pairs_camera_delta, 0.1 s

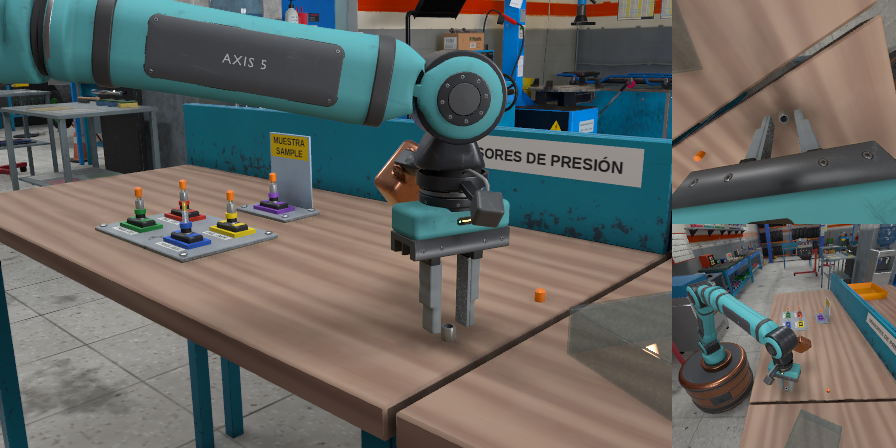R 115 95 709, 2 97 25, -90 12 -41, 30. Camera 296, -2 -97 -25

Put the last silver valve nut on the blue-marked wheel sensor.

position x=+0 y=+8 z=+2
